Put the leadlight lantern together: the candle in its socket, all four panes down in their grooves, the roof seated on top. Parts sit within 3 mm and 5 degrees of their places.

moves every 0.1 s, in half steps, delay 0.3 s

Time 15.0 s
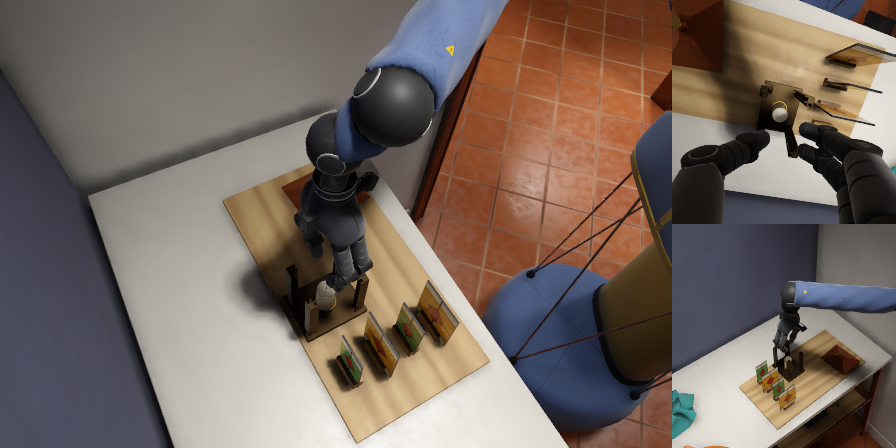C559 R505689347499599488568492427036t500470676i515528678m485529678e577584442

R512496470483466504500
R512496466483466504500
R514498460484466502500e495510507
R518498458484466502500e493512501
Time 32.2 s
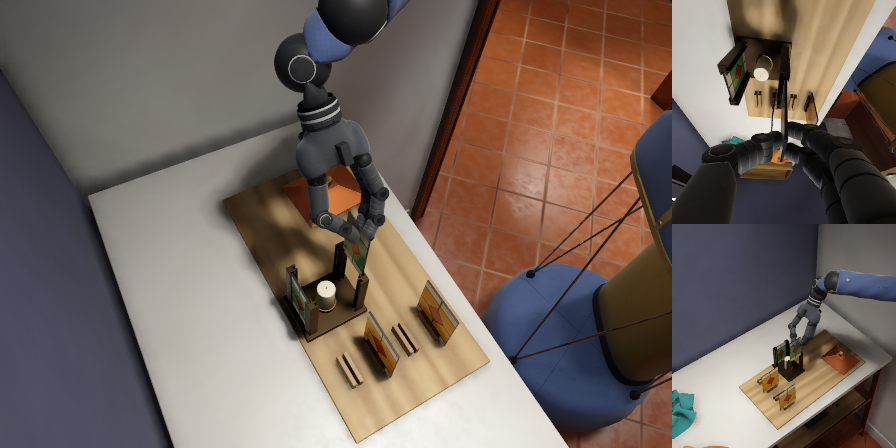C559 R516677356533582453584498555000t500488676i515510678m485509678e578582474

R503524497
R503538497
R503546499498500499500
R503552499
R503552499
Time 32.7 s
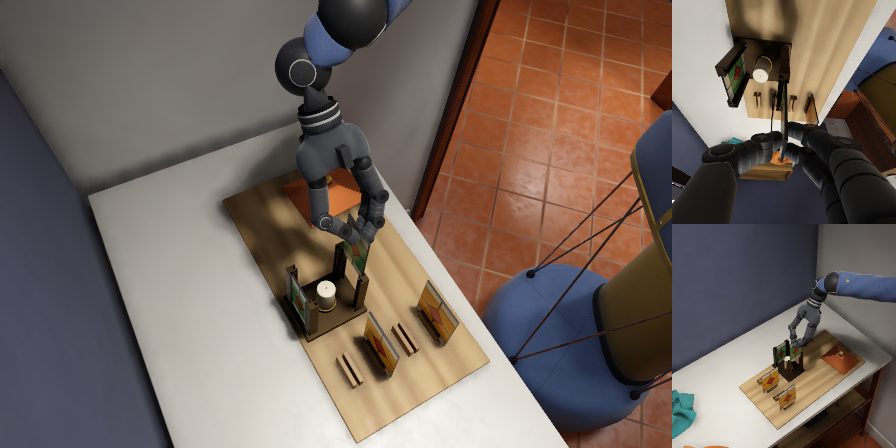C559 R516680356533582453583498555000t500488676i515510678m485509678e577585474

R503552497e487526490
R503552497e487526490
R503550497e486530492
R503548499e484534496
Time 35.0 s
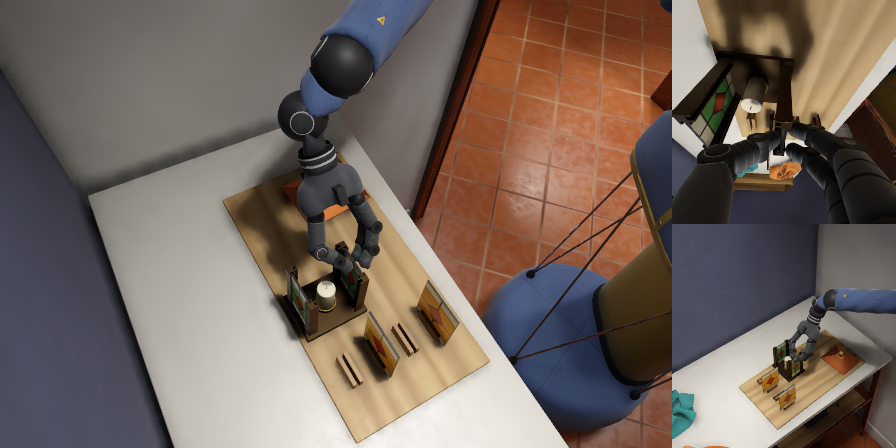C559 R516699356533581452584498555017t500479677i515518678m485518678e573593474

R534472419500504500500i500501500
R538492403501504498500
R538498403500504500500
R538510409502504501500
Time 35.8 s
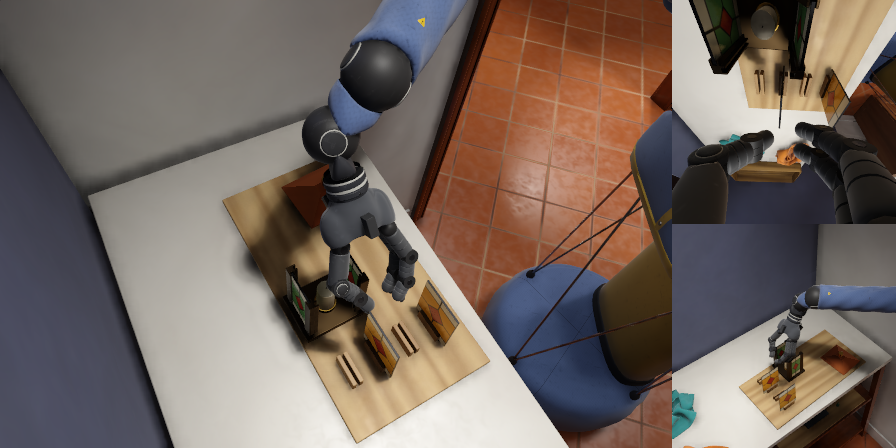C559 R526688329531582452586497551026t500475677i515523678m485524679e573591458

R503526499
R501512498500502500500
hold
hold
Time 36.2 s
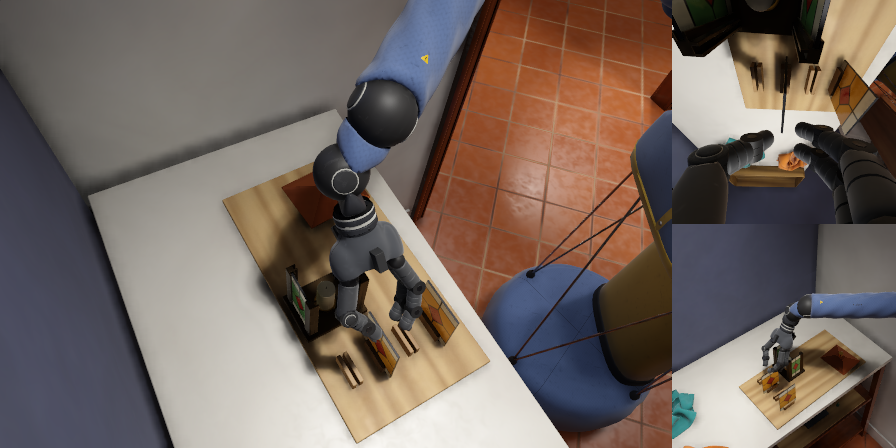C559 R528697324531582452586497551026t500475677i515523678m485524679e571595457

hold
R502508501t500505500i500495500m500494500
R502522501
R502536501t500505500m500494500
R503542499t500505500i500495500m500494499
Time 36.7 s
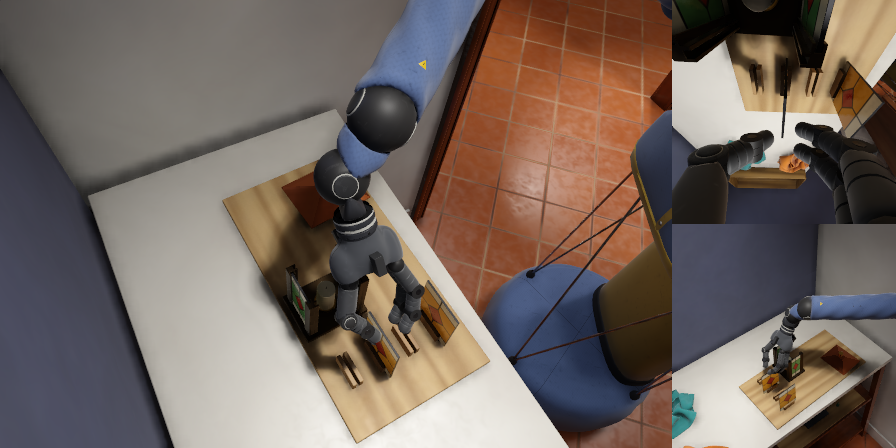C559 R528698324530582452587497550026t500476677i515523678m485524679e570596457

R503540499t500505500i500495500m500494500
R501528498t500505500i500495500m500494500
R503514499t500505500i500495500m500495500
Rt500505500i500495500m500494500
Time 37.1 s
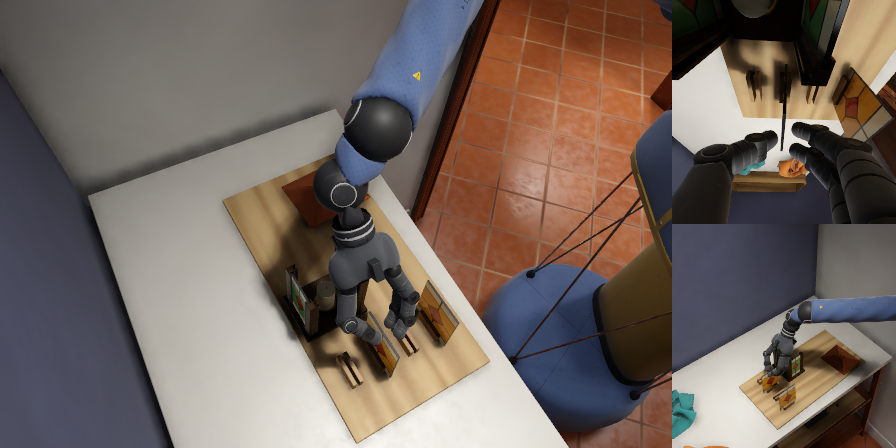C559 R528706325531582452587497550013t500482677i515517678m485516678e568601456

Rt500505500i500495500m500494500
Rt500500499i500495500m500499500
Rt500504498i500498499m500496498
Rt500510495i500495497m500492496
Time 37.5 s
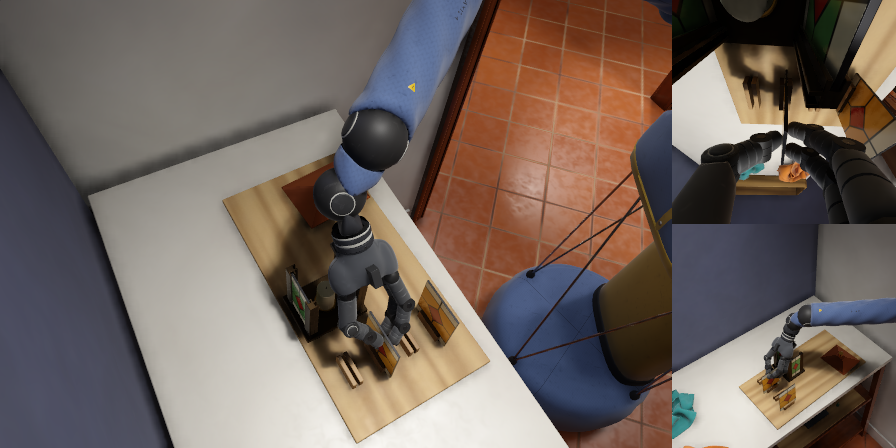C559 R528709325531582452587497550002t500487677i515512678m485511679e568602456

Rt500516493i500491496m500488495
R501496498t500517492i500490495m500487494
R501484498
R501470498i500489495
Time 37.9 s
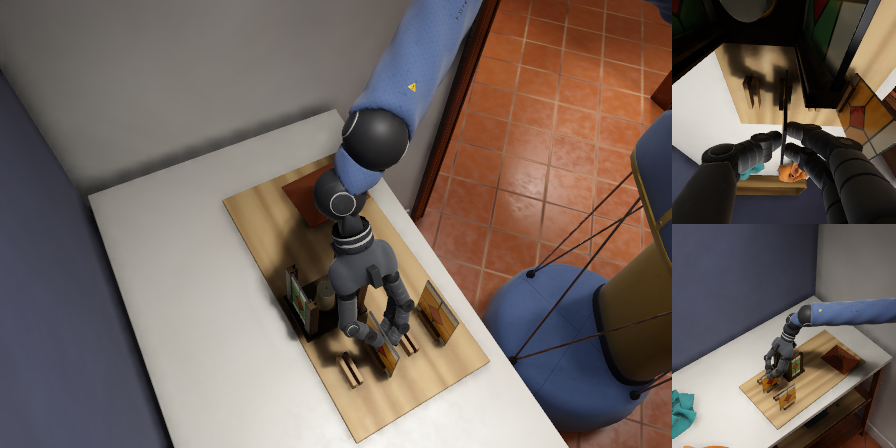C559 R528709325531582452587497550000t500488676i515510678m485510678e568602456

R503452499
R503438497498502499500
R503434497497510501500
R503442499500518500500e510478524
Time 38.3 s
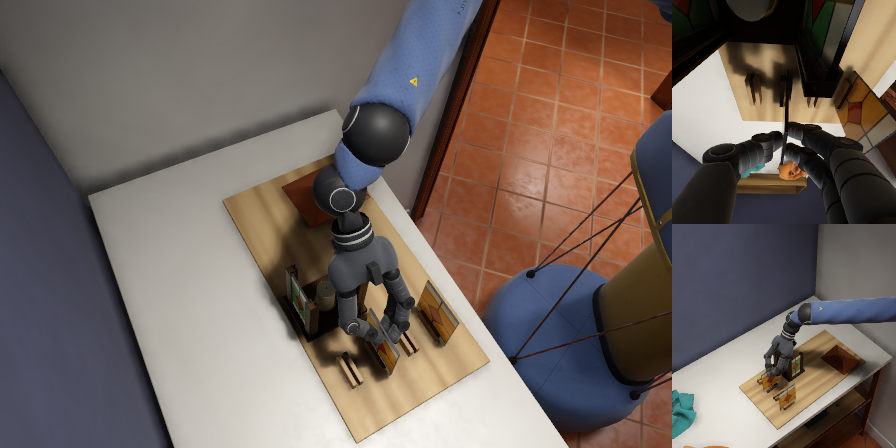C559 R528704325531582452587497550000t500489676i515510677m485509678e569599457

R504446500500528500500
R503444499500534500500
R506444500500538500500
R506444500500538500500
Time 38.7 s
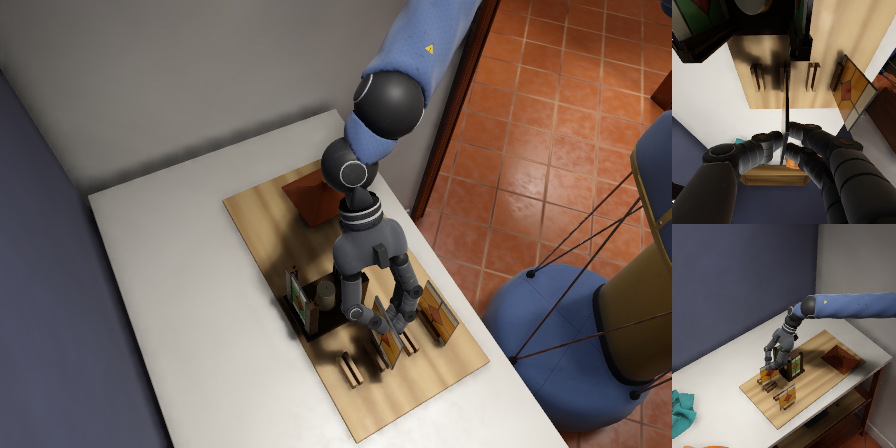C559 R528691325524582448592498538000t500489676i515510677m485509678e572593463

R505444498500538500500
R504442495500538500500
R503444497500540500500e516472520
R504446502499540502500
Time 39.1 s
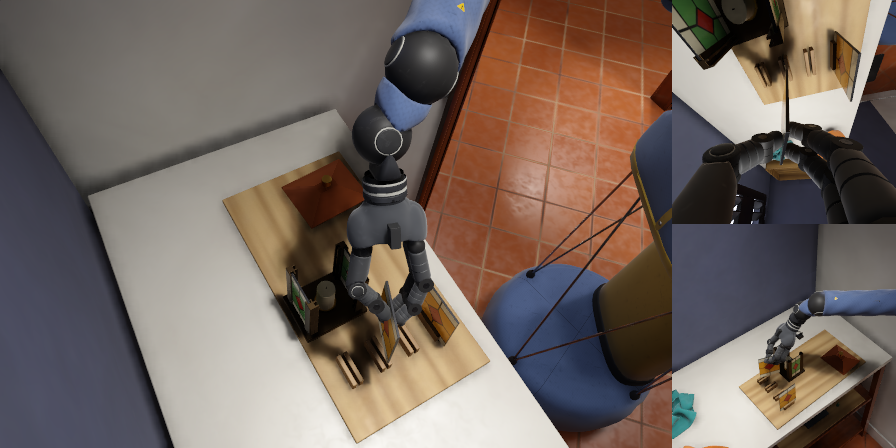C559 R528680325509581443599498511000t500489676i515510677m485509678e574590473

R500454504499538502500
R494462508500538500500
R483472515500538500500
R476480520502538501500
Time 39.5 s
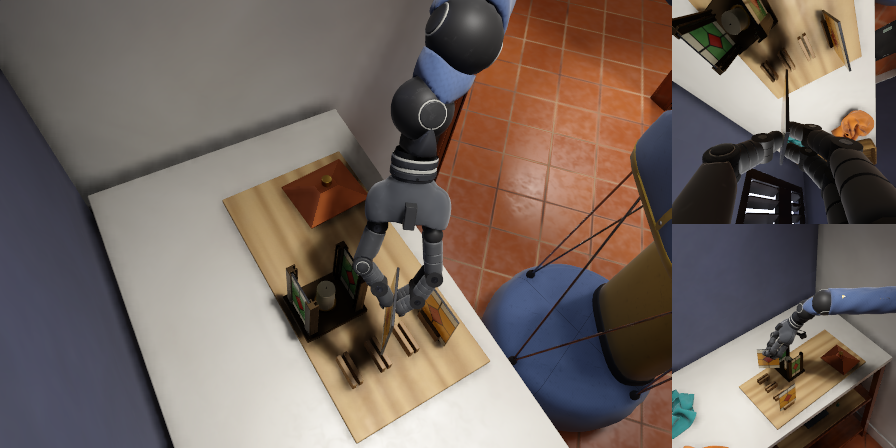C559 R528669326491581442598498483000t500489676i515510678m485509678e578583477

R470486526502538501500
R468492530502538501500e508488501
R467498532500540500500e507488499
R468500530499540502500
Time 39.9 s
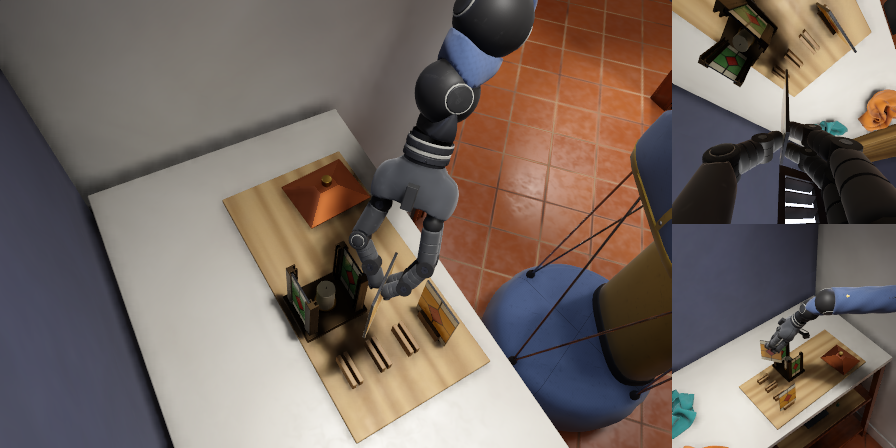C559 R522665331476581447590498456000t500489676i515510678m485509678e580580479

R473502523501538503500
R480506518502538501500
R484516513502536501500
R484524513502532501500
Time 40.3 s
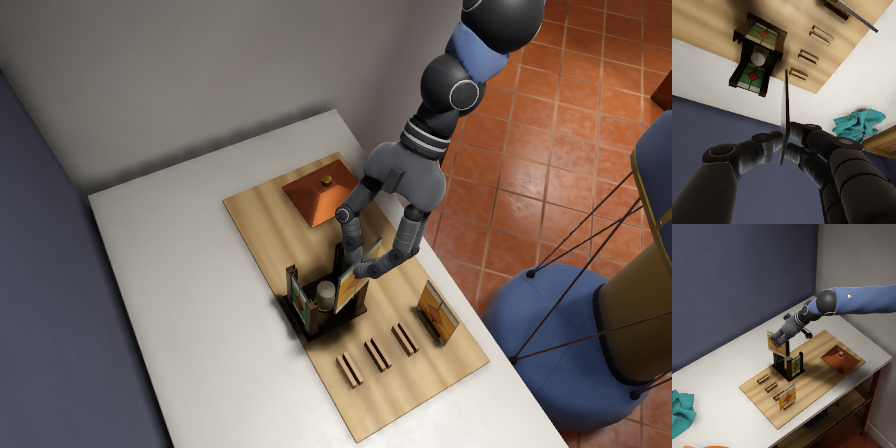C559 R515665337462581455574497432000t500489676i515510678m485509678e581578478

R490526509502526501500
R497522503501520503500e496502472
R503510499501512503500
R503500497
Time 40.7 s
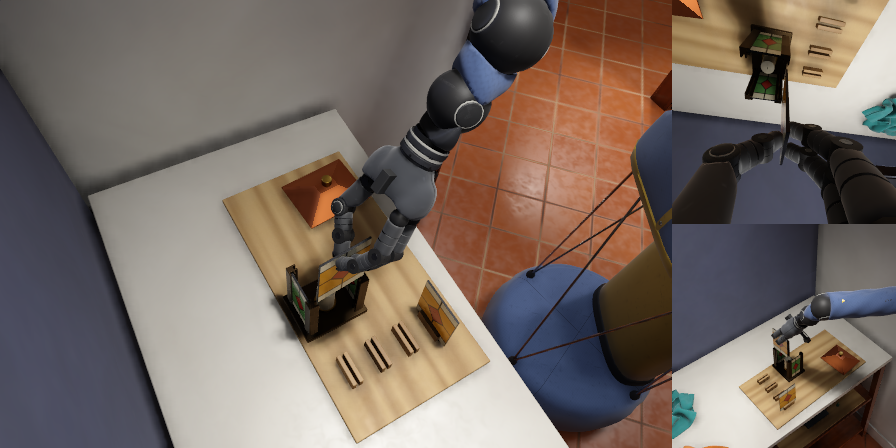C559 R511670341453581465556497417000t500489676i515510678m485509678e580578473

hold
hold
hold
hold
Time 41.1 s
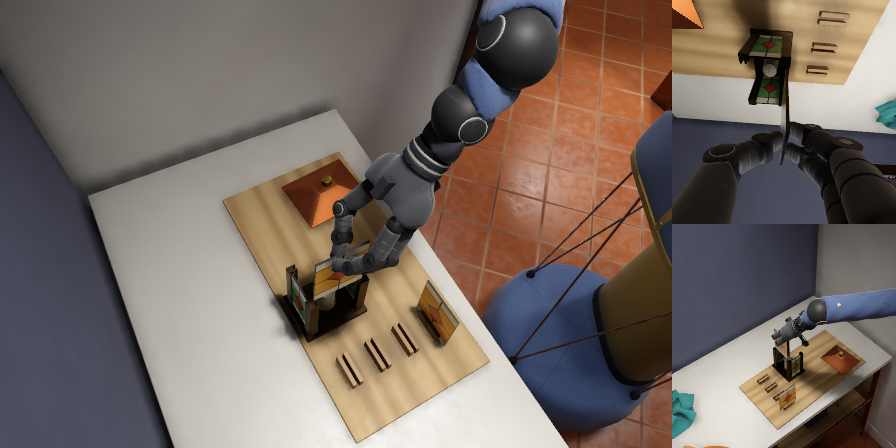C559 R511671341450581468552498414000t500489676i515510678m485509678e580577470

R503498497
hold
R503498497
R502498496
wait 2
R503498499
R504500500499498497500
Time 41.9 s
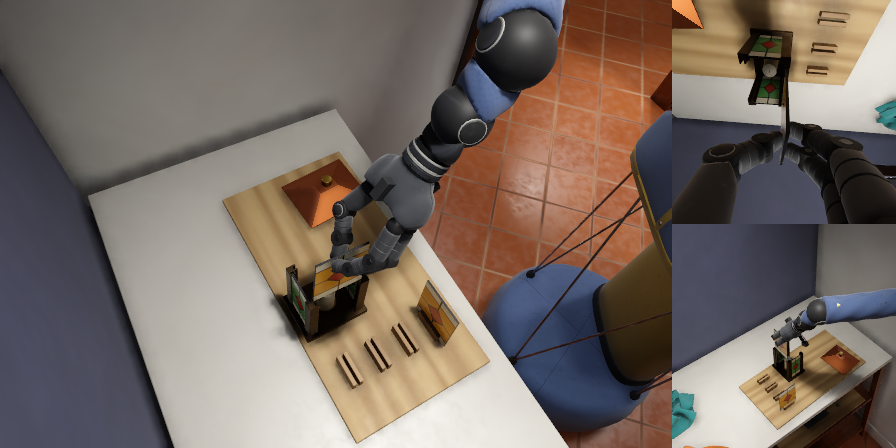C559 R511672341450581468552498414000t500489676i515510678m485509678e580578470

R504502500499496497500
R503502499
R503504497498498499500
R504506495
R503508497
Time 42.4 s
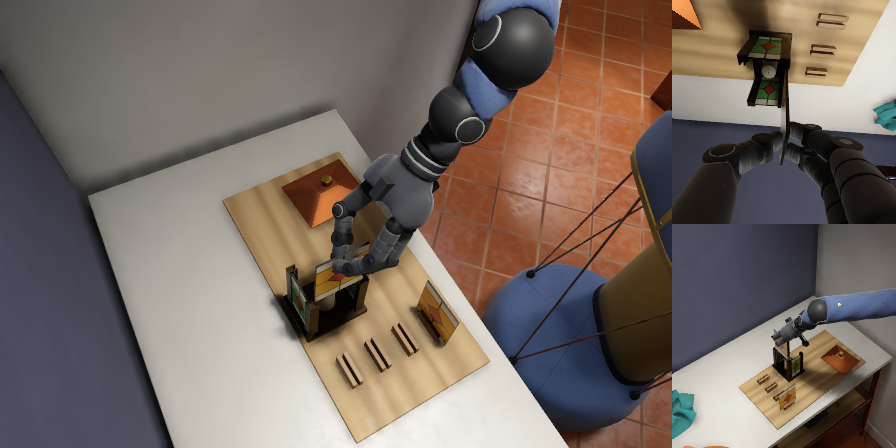C559 R511673341452581467553497415000t500489676i515510678m485509678e580579471

R503508499
R503508499
R503508499
R503506497
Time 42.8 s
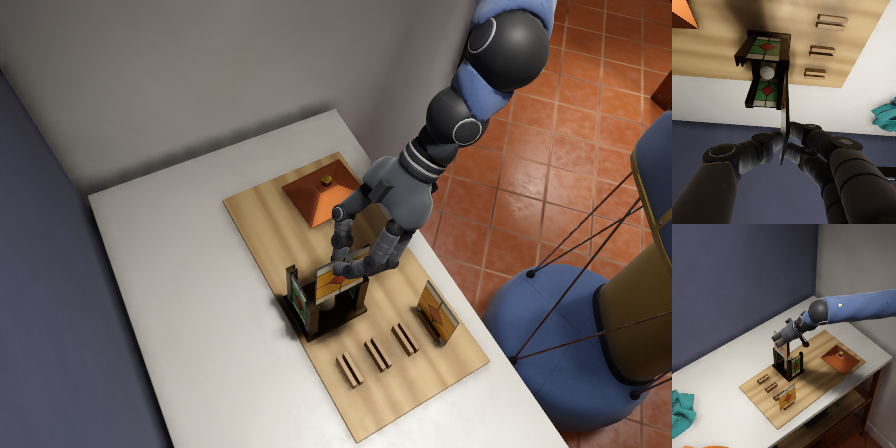C559 R511674341452581466554496416000t500489676i515510678m485509678e579580472

hold
hold
R503498499
hold
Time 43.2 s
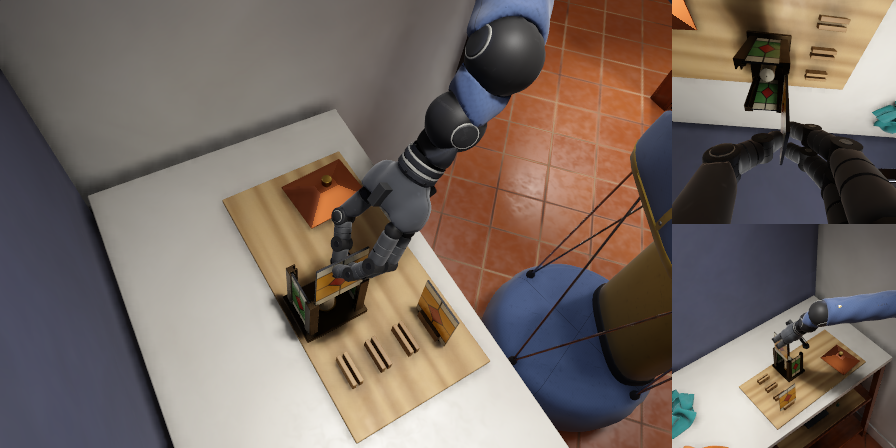C559 R511676341452581466554496416000t500489676i515510677m485509678e578581472

hold
R501510498
R501522498
R503538499e488520497
R503546499500498500500
R503552499
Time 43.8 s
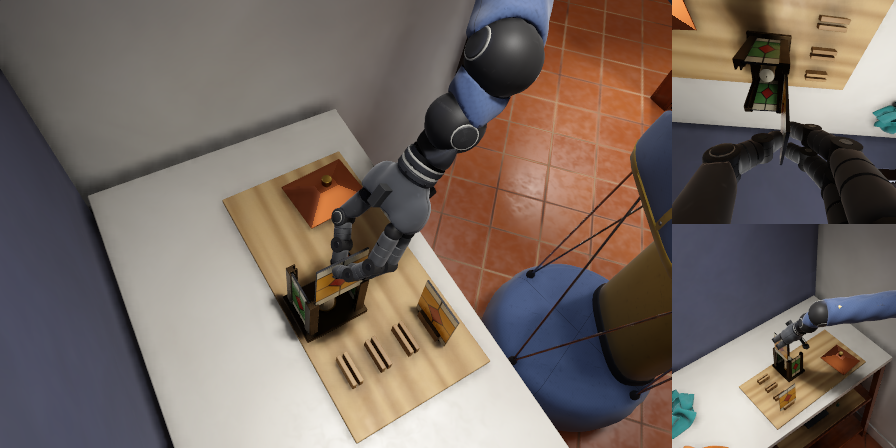C559 R511678341452581466554496416000t500489676i515510678m485509678e577583472

R503552499
R503552499t500515493e483534493
R503552497e486530492
R503550497
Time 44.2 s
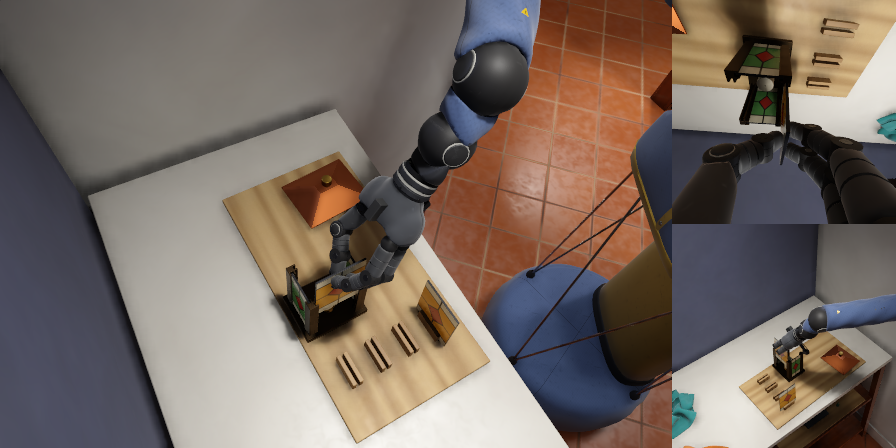C559 R511689341453581466554496416000t500489676i515510678m485509678e574588472

R503546499
R502538501
R503524499
R503514497
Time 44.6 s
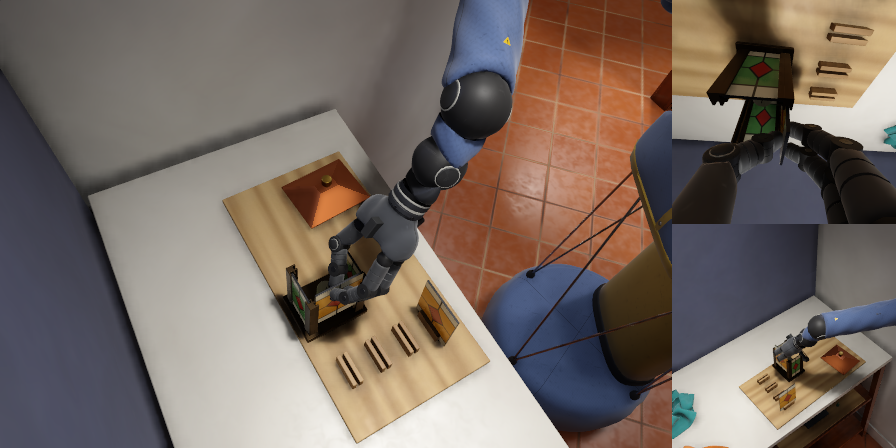C559 R511700341453581466554496416000t500489676i515510678m485509678e572594471

R503510497
R503506499
hold
hold
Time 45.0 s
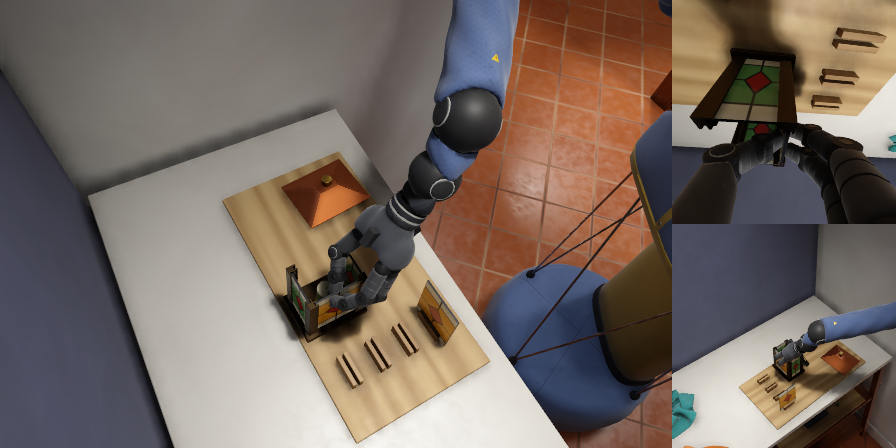C559 R511705341453581466554496416000t500489676i515510678m485509678e570597470

Rt500511496i500491497m500490496
R503498497t500504499i500497499m500497499
Rt500499500i500501500m500501500
R501494498t500498500i500502500m500502500
R501484498t500497500i500503500m500503500
R501470498t500496500i500504500m500504500e507482499
R503452497t500489500i500511500m500512500
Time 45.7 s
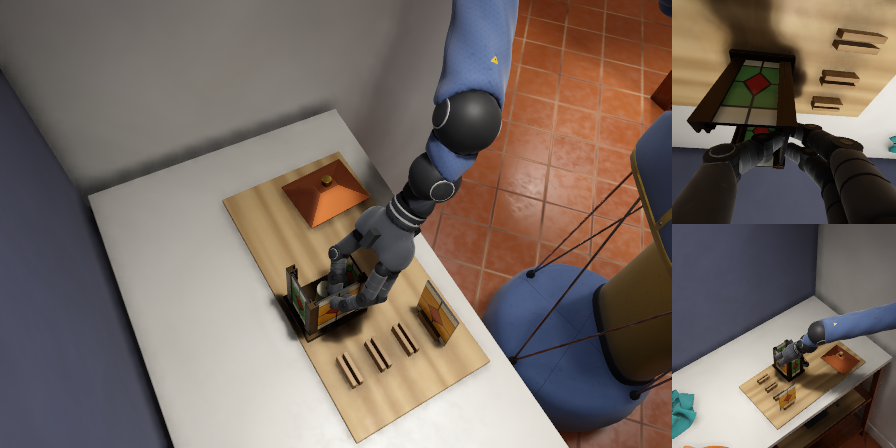C559 R511706341453581466554496416002t500487677i515511678m485511679e570597470

R503440497502496501500
R505438498504484500500
R509444499505472498500
R515454500505468498500e513482531
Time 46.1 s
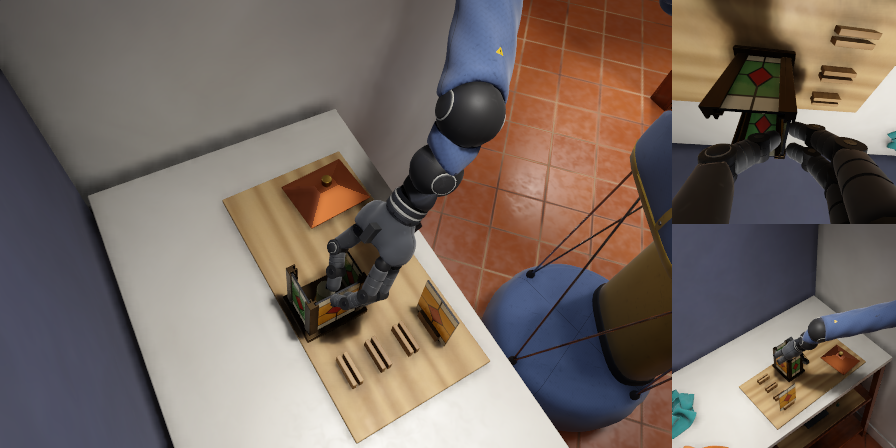C559 R511698341453581465555496416016t500480677i515518678m485518679e573592471

R524466499505468498500m500500499e511484526
R529478497505466498500e507494525
R530486495504464500500e503500525
R538494498504462500500e503502523
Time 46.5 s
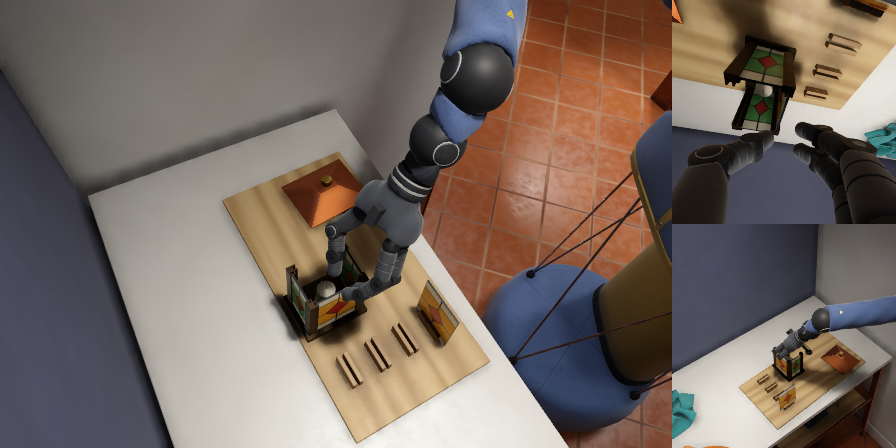C559 R513688341460583460570499428026t500475677i515523678m485524679e576587476

R546496498505462498500e503500519
R554498496505462498500e503500514
R556496495505462498500e502498510
R556498495505462498500e503496508
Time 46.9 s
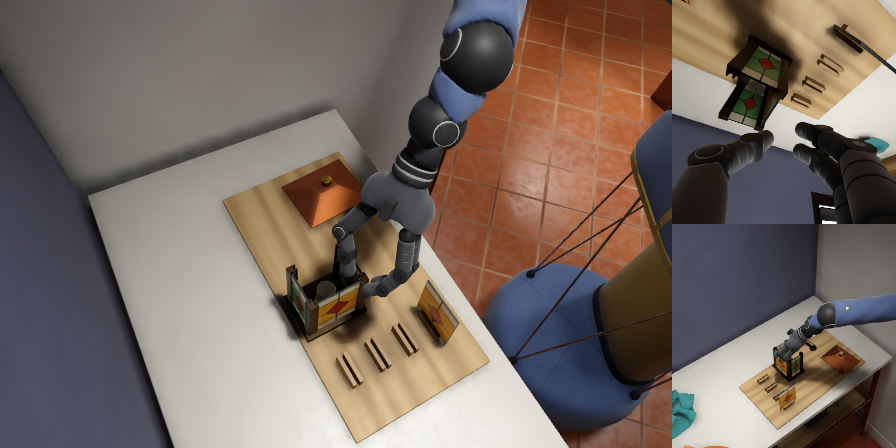C559 R521686341472585454586501449026t500475677i515524678m485523678e577585481

R555498497506462496500
R555498497506462496500
R554496494505462498500
R554496494505462498500
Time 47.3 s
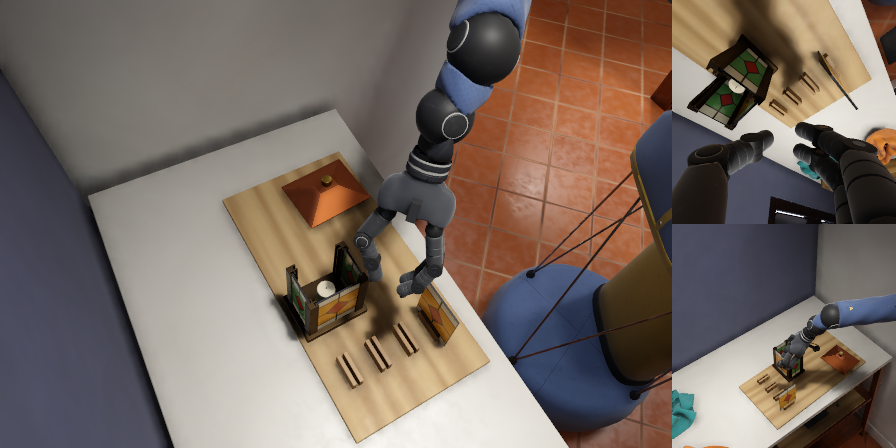C559 R533686340486587452597502474026t500475677i515524678m485523678e579583482

R552498495505462498500e504488484
R545500497505462498500
R536504496505464498500
R530514495505466498500
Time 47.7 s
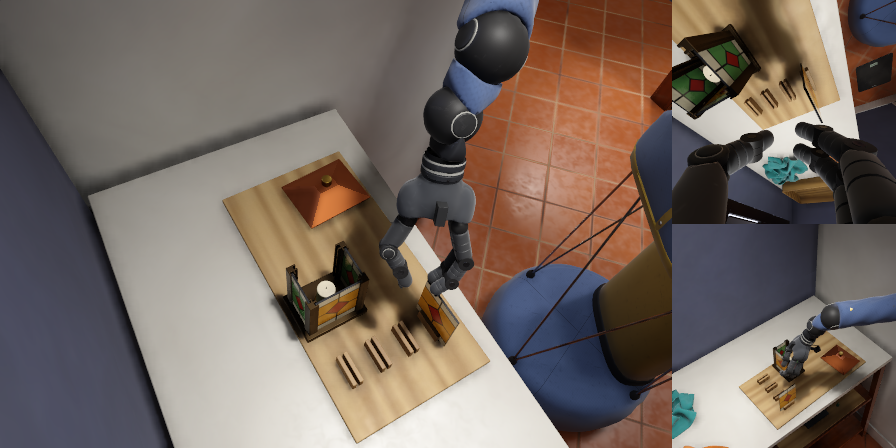C559 R544686340500589454600501502026t500475677i515524678m485523678e580581480

R528524496505468498500
R521536496505466498500
R512542496505466498500
R506538496505472498500
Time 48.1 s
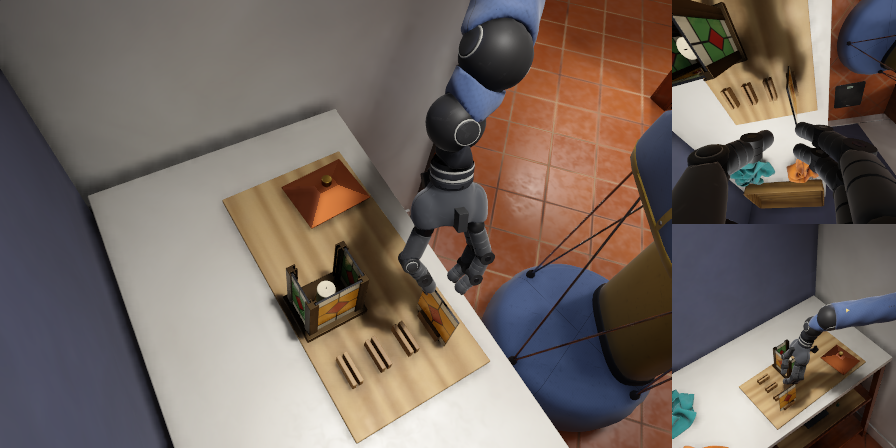C559 R552688339512590459596500528026t500475677i515524678m485523678e580580475

R503524497504482500500e497500466
R503512499502492501500
hold
hold
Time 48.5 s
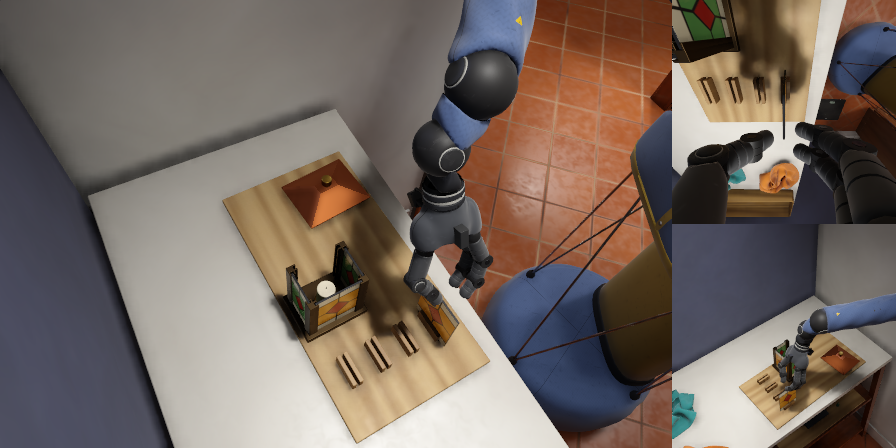C559 R554696339522591466588497548026t500475677i515524678m485523678e578580467

R501498498
R501500498t500505500i500496500m500497500
R503510497i500495500m500496500
R503522497502498501500t500506500i500495500m500496500
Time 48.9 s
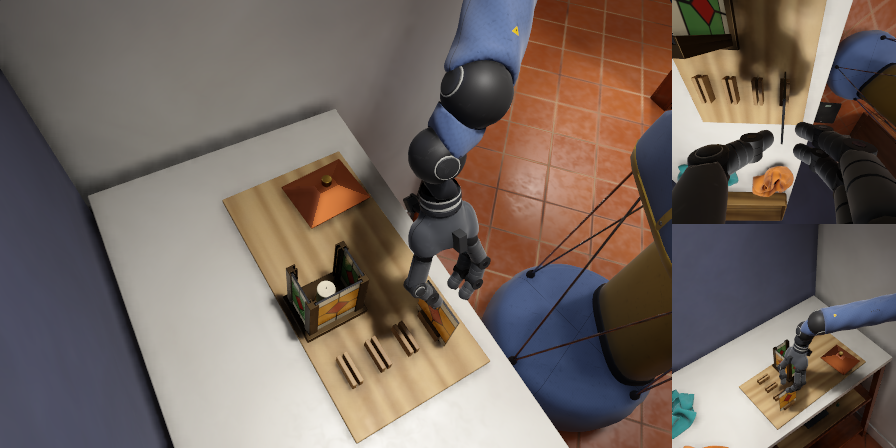C559 R554697339522592467587497550026t500475677i515524678m485523678e578580467

R503536499t500505500i500495500m500496500
R503542499t500505500i500495500m500496500
R503538499499500502500t500505500i500495500m500496500
R503526499t500505500i500495500m500496500
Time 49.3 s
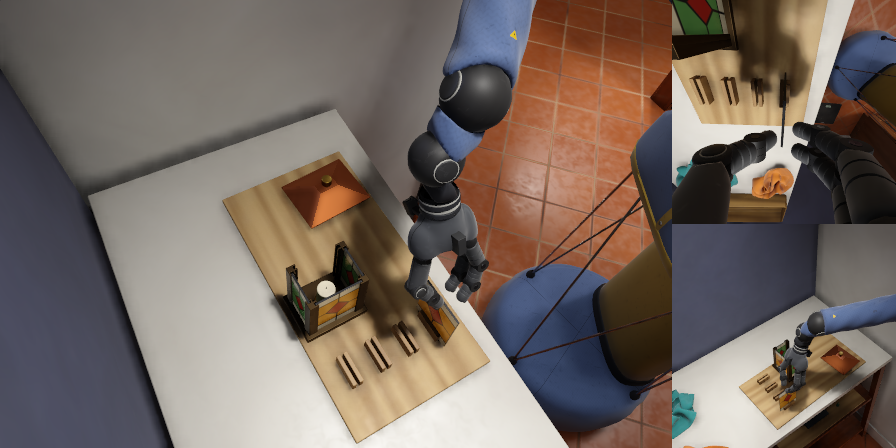C559 R554701339522592467586497550016t500481677i515519678m485520678e577583465

R503514499t500505500i500495500m500496500
Rt500505500i500495500m500496500
R502498496500500500500t500502500i500498500m500496500
Rt500500499i500500499m500496500
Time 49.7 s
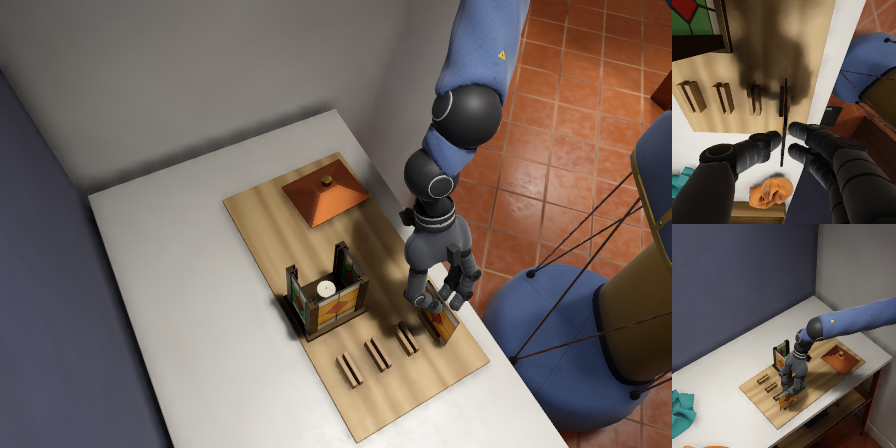C559 R554708340522592467586497551005t500487677i515513678m485515678e575586465

Rt500504498i500496498m500499499
Rt500510496i500492497m500495498
Rt500516493i500488495m500492496
R503496499t500517493i500487495m500489496
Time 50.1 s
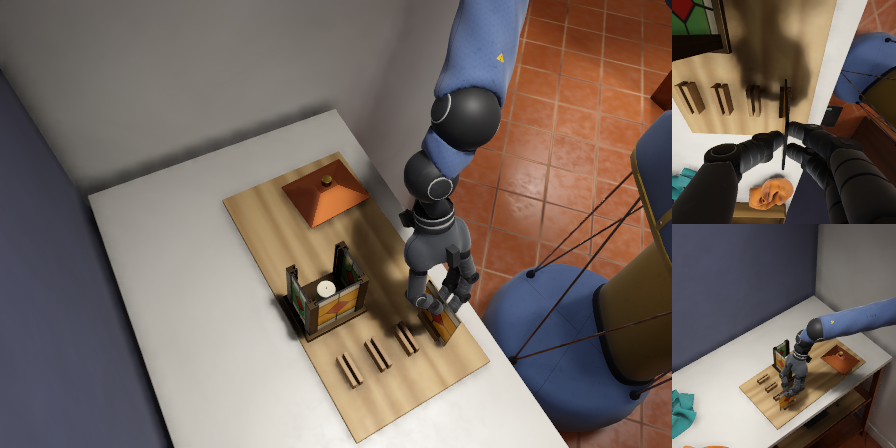C559 R554709339522592467586497551002t500488677i515512678m485512678e575586465

R503486499t500515493
R501470498m500489495
R501452498e514474502
R503436499500502500500e519466506
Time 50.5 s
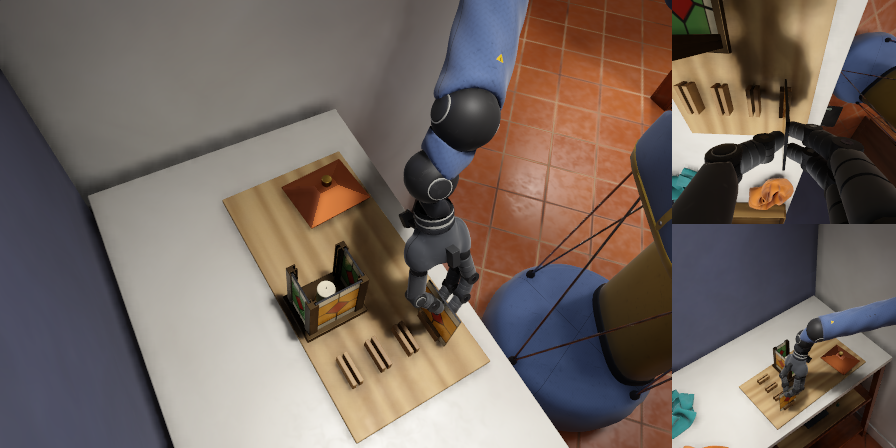C559 R554708339522592467586497551000t500491676i515511678m485512678e575586465

R503430497500508500500
R503428497500518500500
R503426499500528500500
R502420501500536500500
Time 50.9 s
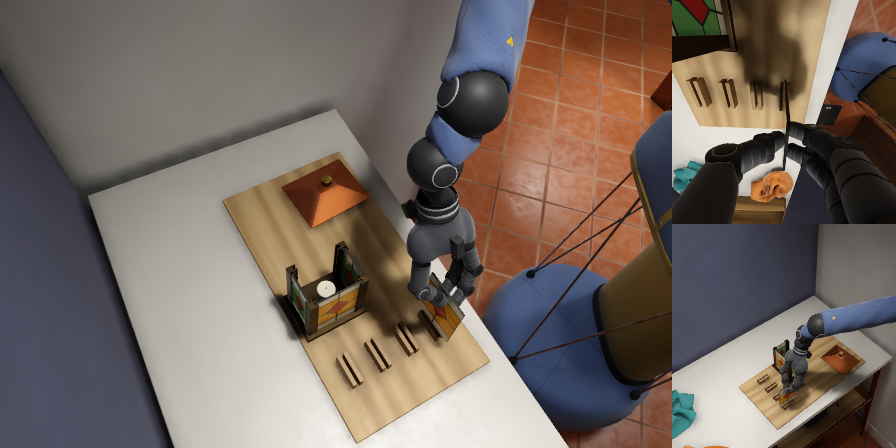C559 R554698339521592467587498549000t500491676i515511678m485512677e579579467

R503418497500538500500e521472528
R503416497500538500500e525468523
R496422498500536500500e522472520
R488432502501536498500e518478518
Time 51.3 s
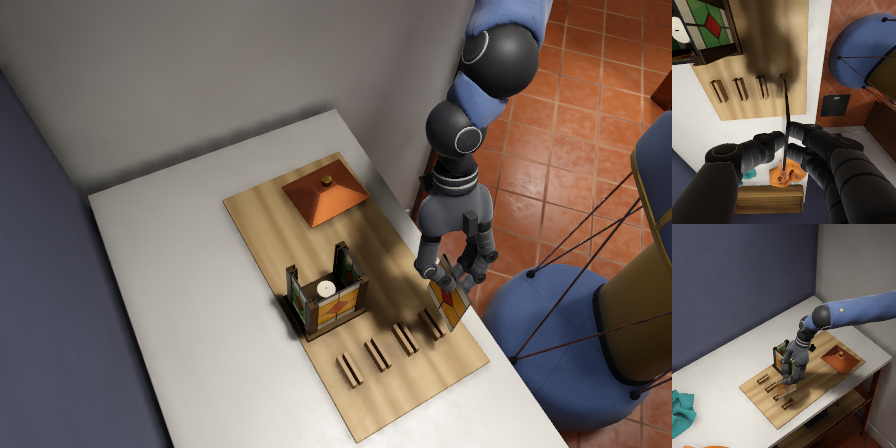C559 R554682340514592462596498529000t500491676i515511678m485512677e583574475

R475450507500536500500
R462470513500536500500
R446486516500536500500
R433494520502536501500
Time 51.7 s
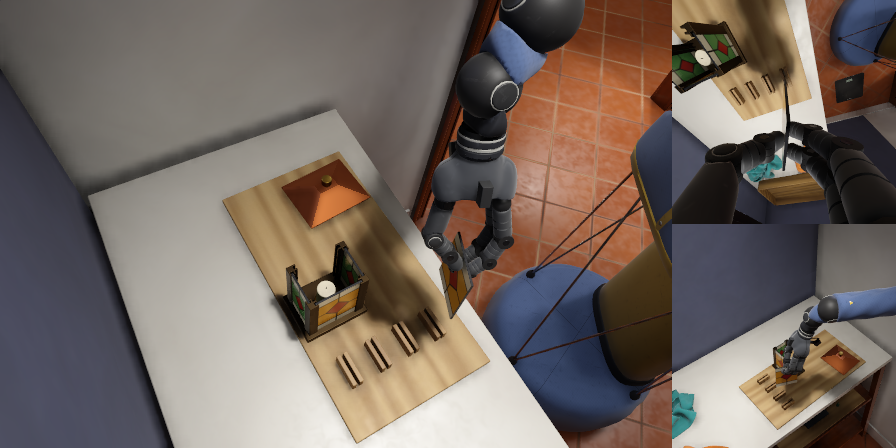C559 R552667340503591460600497503000t500491676i515511678m485512677e588568479

R429498520502538501500
R429498520500538500500e494508500
R428498522499538502500e494506498
R428496522501538503500e494506493
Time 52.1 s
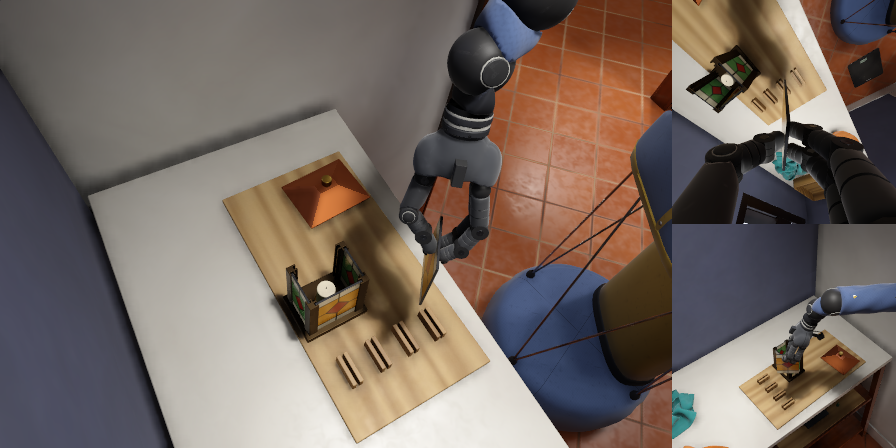C559 R539664344493592461597497476000t500491676i515511678m485512677e587569480

R428496522501540503500e492510488
R427498519501538503500e490510483
R430500518502536501500e489510480
R437498517502536501500e490510478
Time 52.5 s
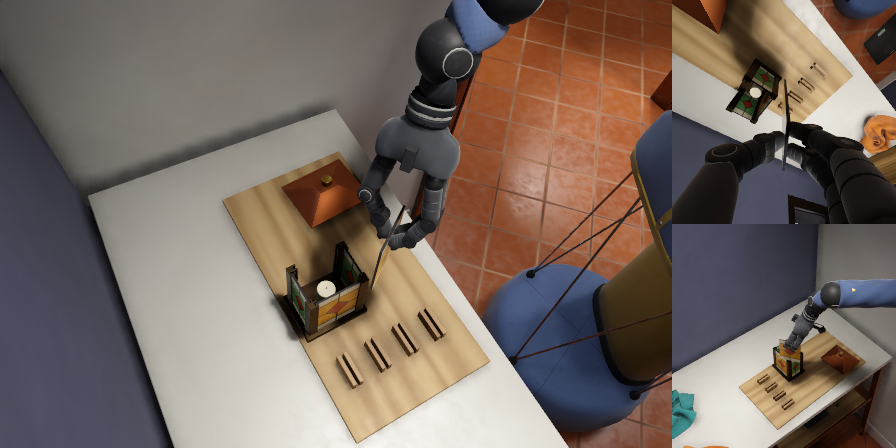C559 R523664350482591464587497450000t500491676i515511678m485512677e586570479

R451500514501536503500e491508479
R464502509501534503500e493508480
R474514506501528503500e489514480
R474526504501522503500e485520483
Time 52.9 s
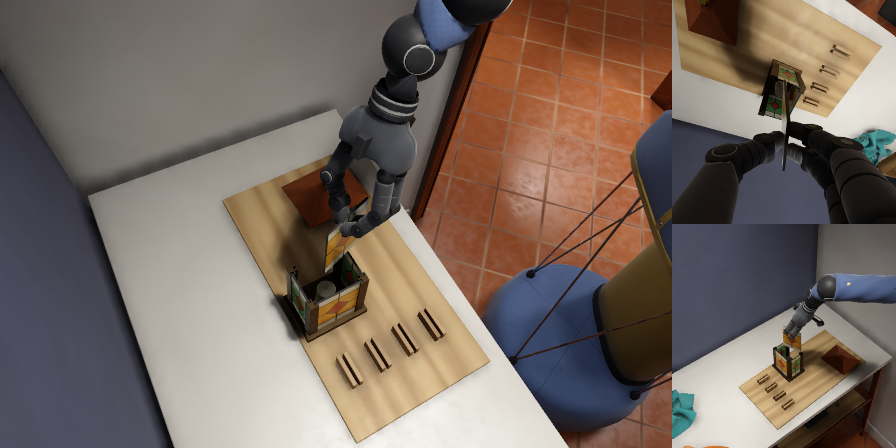C559 R508665354474592470570497429000t500491676i515511678m485512677e585572475

R481528503499516502500e486518488
R493524501500512500500
hold
R505500498
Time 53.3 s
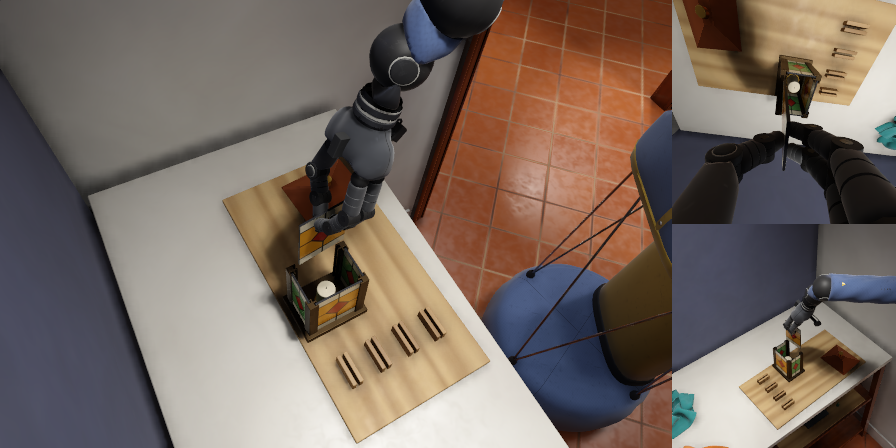C559 R501669356468591475555497417000t500491676i515511678m485512677e582574472

R503496497
hold
hold
R503500499500502500500
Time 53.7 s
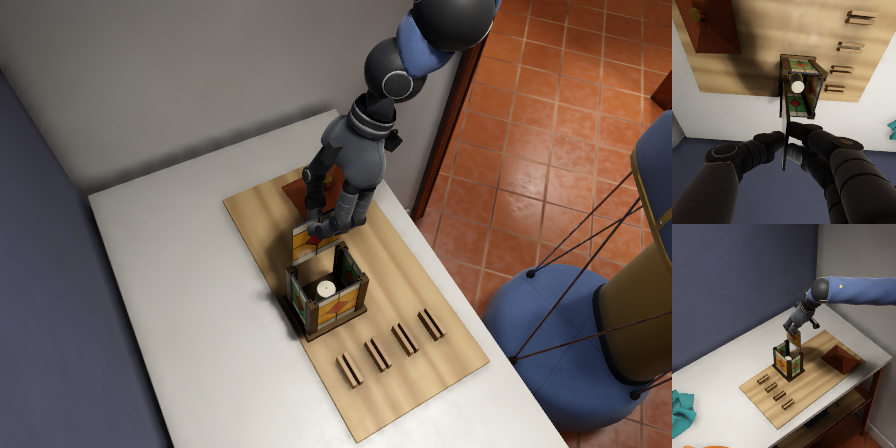C559 R501671357467591476552497415000t500491676i515511678m485512677e582575471

R504502500500504500500
R504502502498504499500
R502502501
R502506501499502497500
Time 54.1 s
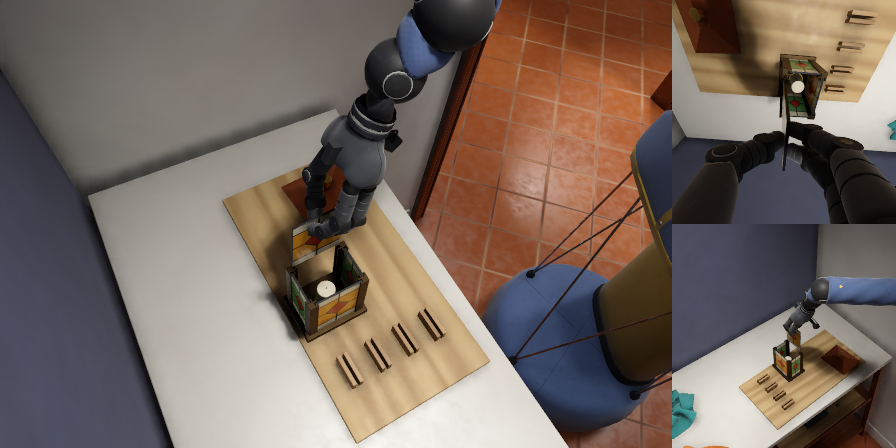C559 R501672357467591477551497414000t500491676i515511678m485512677e582575471

R503508499
R502508496500500500500
R502508496
R503508499
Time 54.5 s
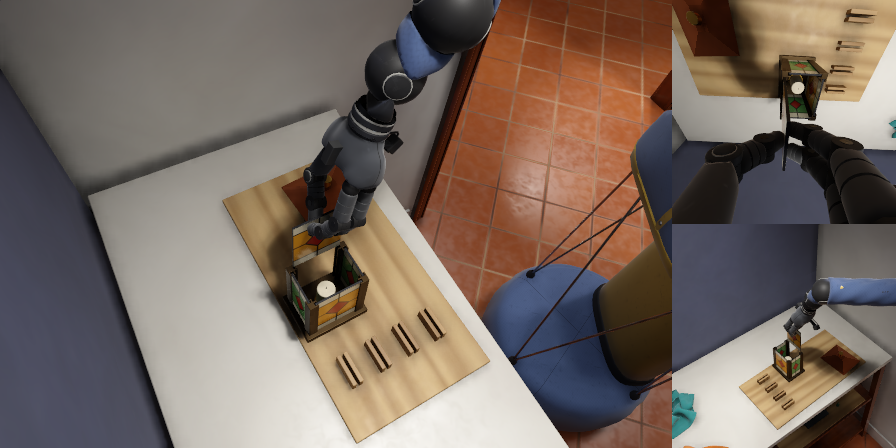C559 R501673357468592476550495413000t500491676i515511678m485512677e581577472

R503508499
hold
hold
hold
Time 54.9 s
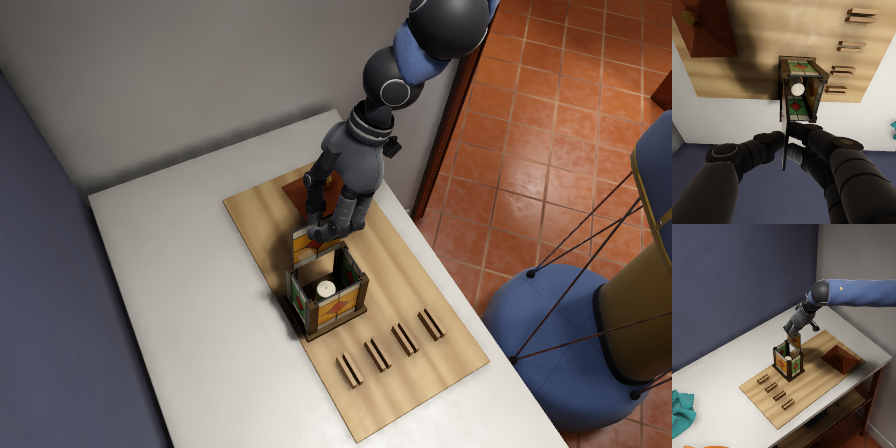C559 R501676357467592476550495413000t500491676i515511678m485512677e580578472

hold
hold
R503496499
hold
R503496499
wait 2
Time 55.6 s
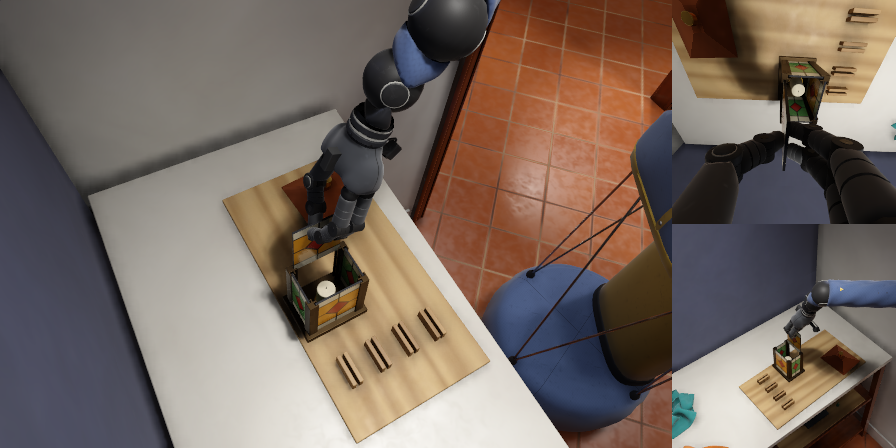C559 R501676358467592476550495413000t500491676i515511678m485512677e580578473

R503508499
R503522499
R501538498
R502546496i500487495m500488495e484528496
R503552497e484530496
R505552498500498500500e484532498
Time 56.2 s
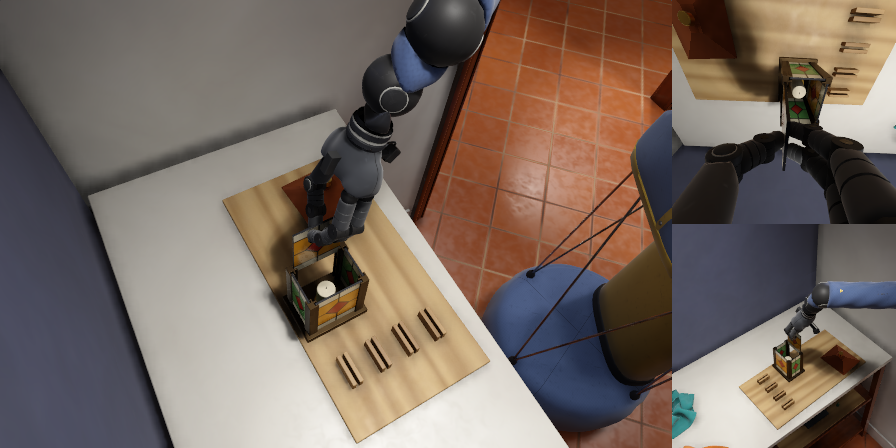C559 R501681358467592476550495413000t500491676i515511678m485512677e579580473

R504552500e481534499
R503552499e481534499
R503552499e482536497
R503548497e484534496
